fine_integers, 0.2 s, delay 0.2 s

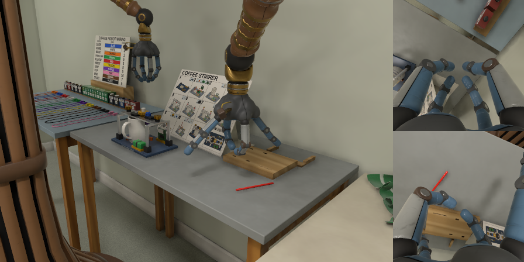R 423 -436 95, 0 0 -100, 45 89 0, 20, tips 0 -19 163, 146 0 158, 0 20 162, -143 0 160. L 636 310 208, 0 1 -100, 28 96 1, 32, tips 0 26 179, 25 0 179, 0 -26 179, -25 0 178. Base. Camera -281 -1000 452, 66 68 -31, 72 -69 1
42293,-43552,9495,-7326,-30532,-42,1968,0,-1942,16276,14575,9,15767,12,1986,16246,-14311,7,16018,63643,30975,20778,-4504,-31040,-121,3178,0,2563,17882,2519,-25,17868,10,-2575,17871,-2536,-16,17842,0,0,0

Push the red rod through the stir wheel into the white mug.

42562,-47429,8725,-6918,-30631,-36,1950,0,-1938,16283,14538,9,15762,12,2023,16268,-14721,14,15611,63708,31001,20765,-4502,-31039,-96,3189,0,2570,17920,2557,-25,17885,9,-2613,17888,-2574,-16,17859,14,-4,3
